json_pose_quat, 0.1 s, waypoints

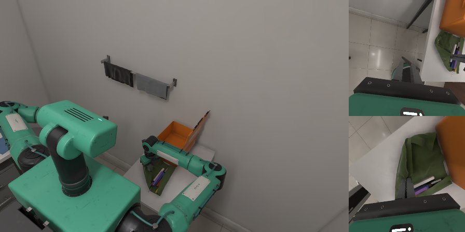R 513 48 59, 1 0 -100, 94 -35 1, 2. L 460 312 140, 25 -20 -95, 0 -98 21, 20. Base. Camera -138 -368 1063, 72 33 -61, 49 -87 10
{"right": {"position": [0.513, 0.048, 0.059], "rotation": [0.003, 0.822, 0.569, 0.005], "gripper": 0.002}, "left": {"position": [0.460, 0.312, 0.140], "rotation": [0.104, 0.986, 0.015, 0.128], "gripper": 0.020}, "base": [0.000, 0.000, 0.000]}

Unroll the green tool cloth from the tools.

{"right": {"position": [0.505, 0.054, 0.068], "rotation": [-0.003, 0.855, 0.518, 0.005], "gripper": 0.003}, "left": {"rotation": [0.098, 0.987, 0.015, 0.126]}, "base": [0.000, 0.000, -0.001]}
